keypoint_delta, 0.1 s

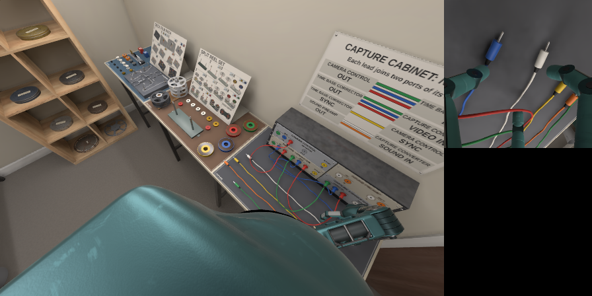R 469 719 91, -14 99 -10, -80 -17 -58, 90, tips 0 -53 152, 46 27 152, -46 27 153. Base. Camera 1614, 0 84 55, 100 0 0

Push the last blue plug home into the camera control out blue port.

R502486501496496496513504509t500509500i493496500m507496500 B500500500
